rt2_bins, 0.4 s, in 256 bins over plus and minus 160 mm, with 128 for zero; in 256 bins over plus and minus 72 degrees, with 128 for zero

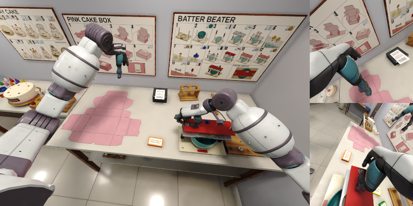R 504 -123 168, 0 -1 -100, 25 97 -1, 20, tips 24 30 133, 25 86 135, 8 54 92. L 743 286 348, 0 0 -100, -100 0 0, 119, tips 21 13 152, 30 -130 154, 6 -130 154. Base. Camera 107 10 748, 68 8 -73, 12 -99 0

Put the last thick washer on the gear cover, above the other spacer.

0 128 127 148 128 128 128 211 128 128 128 128 128 128 128 128 128 128 128 128 128 128 128 0 128 128 128 128 128 128 128 128 128 128 128 128
